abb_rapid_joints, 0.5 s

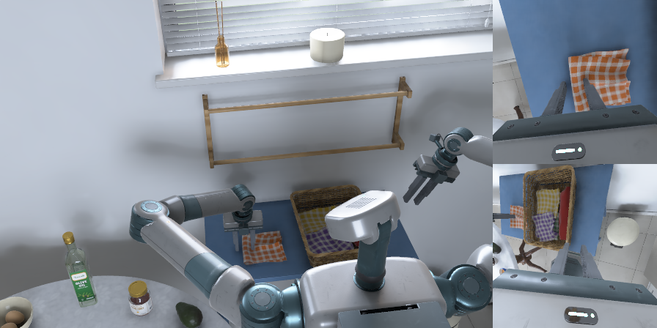R joints 121 65 -111 112 114 -71 45, 557 -306 220, 14 37 -92, -1 -93 -37, 29. L joints 98 44 -111 107 81 -68 63, 630 243 19, 18 -1 -98, -3 -100 0, 43. Torso joints 604. Base. Camera -752 311 1364, 81 -5 -58, -10 -99 -5
T_ROB_R: MoveAbsJ [121.4,64.9,-111.3,111.8,114.3,-70.8,45.2], vmax, fine, tool0;
T_ROB_R: g_MoveTo 29.2;
T_ROB_L: MoveAbsJ [97.7,43.8,-111.2,106.7,81.3,-68.0,63.0], vmax, fine, tool0;
T_ROB_L: g_MoveTo 42.7;
Set_torso [604.4];
Set_base [0.0,0.0,0.0];

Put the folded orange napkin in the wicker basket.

T_ROB_R: MoveAbsJ [121.3,64.9,-111.3,111.8,114.3,-70.8,45.1], vmax, fine, tool0;
T_ROB_L: MoveAbsJ [96.9,43.9,-111.4,106.5,80.7,-67.5,62.5], vmax, fine, tool0;
